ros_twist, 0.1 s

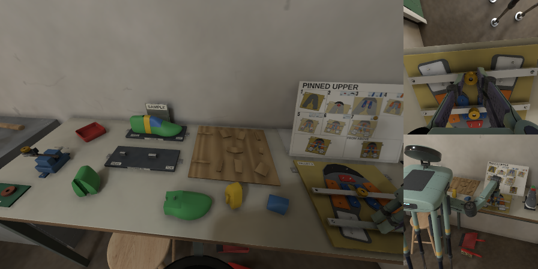R 390 -511 44, -1 0 -100, 22 97 0, 26. Base. Camera 241 -4 487, 77 -3 -63, -4 -100 0

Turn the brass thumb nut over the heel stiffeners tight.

twist: {linear: {x: 0.000, y: -0.003, z: 0.000}, angular: {x: -0.01, y: -0.02, z: 0.03}}
gripper: {position: 0.066}
cmd_vel: {linear: {x: 0.000, y: 0.000}, angular: {z: 0.00}}
